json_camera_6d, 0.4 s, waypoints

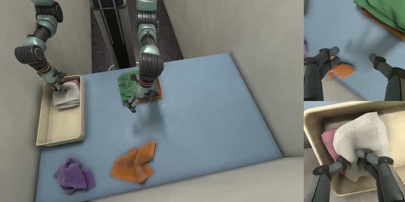R -483 -76 782, 2 47 88, 8 88 -47, 3, tips 0 -11 144, 12 8 145, -12 9 146. L -55 16 655, -22 58 78, 74 -43 52, 61, tips 0 39 146, 12 -38 147, -12 -38 147. Base. Camera 760, 0 -40 -92
{"right": {"position": [-0.483, -0.076, 0.782], "rotation": [0.997, -0.076, 0.017, 0.075, 0.879, -0.471], "gripper": 0.003, "thumb": [0.000, -0.011, 0.144], "index": [0.012, 0.008, 0.145], "middle": [-0.012, 0.009, 0.146]}, "left": {"position": [-0.055, 0.016, 0.655], "rotation": [-0.640, -0.691, 0.336, 0.737, -0.426, 0.525], "gripper": 0.061, "thumb": [0.000, 0.039, 0.146], "index": [0.012, -0.038, 0.147], "middle": [-0.012, -0.038, 0.147]}, "base": [0.000, 0.000, 0.000]}

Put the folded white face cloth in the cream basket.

{"right": {"position": [-0.484, -0.073, 0.792], "rotation": [0.997, -0.073, 0.022, 0.075, 0.883, -0.463], "gripper": 0.000, "thumb": [0.000, 0.015, 0.129], "index": [0.012, -0.012, 0.135], "middle": [-0.012, -0.012, 0.135]}, "left": {"position": [-0.055, 0.016, 0.655], "rotation": [-0.640, -0.691, 0.336, 0.737, -0.426, 0.525], "gripper": 0.061, "thumb": [0.000, 0.040, 0.145], "index": [0.012, -0.038, 0.147], "middle": [-0.012, -0.039, 0.146]}, "base": [0.000, 0.000, 0.000]}
